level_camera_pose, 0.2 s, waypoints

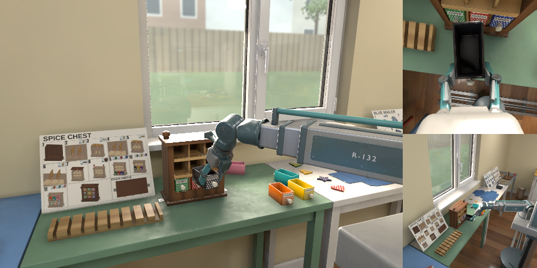R 30 367 896, -25 87 43, 87 0 50, 53. Base. Camera 1318, 0 23 97, 100 0 0
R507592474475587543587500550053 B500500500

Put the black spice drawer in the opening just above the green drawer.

R495591473481587546593501536044
